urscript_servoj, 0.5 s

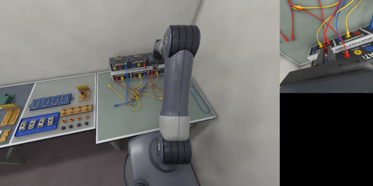R joints 12 48 70 2 48 -8, 638 -113 156, 25 -2 -97, 10 100 0, 11. Torso joints 538. Base. Camera 12 138 753, 56 -12 -82, -20 -98 0
servoj([0.2044, 0.8406, 1.2232, 0.0413, 0.8292, -0.1310])
rq_move(229)
set_torso([0.538])
set_base([0.000, 0.000, 0.0000])

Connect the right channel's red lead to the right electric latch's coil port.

servoj([0.1988, 0.9492, 1.0810, 0.0707, 0.8634, -0.2380])
rq_move(254)
